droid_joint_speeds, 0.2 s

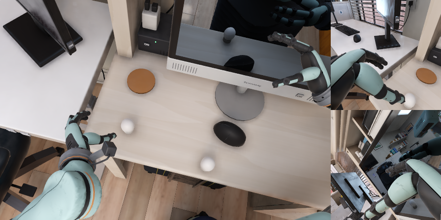R joints 3 73 51 142 62 -39 135, 468 -283 344, 54 84 5, 81 -54 24, 81, tips 13 -10 103, 18 89 104, 3 90 105. L joints 117 75 -76 125 -139 71 -74, 580 79 196, 24 -64 -73, -93 -36 1, 69, tips 13 2 105, 18 -80 105, 3 -81 105. Torso joints 94. Camera 355 75 743, 30 -25 -92, -52 -85 6

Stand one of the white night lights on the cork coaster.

[0.00, 0.00, 0.00, 0.00, 0.00, 0.00, 0.00, 0.00, 0.000, 0.000, 0.000, 0.000, 0.000, 0.000, 0.000, 0.000, 0.000, -0.39, -0.06, -0.02, -0.22, 0.30, -0.82, -0.51, 0.14, 0.000, 0.000, 0.000, 0.000, 0.000, 0.000, 0.000, 0.000, 0.000, 0.000]
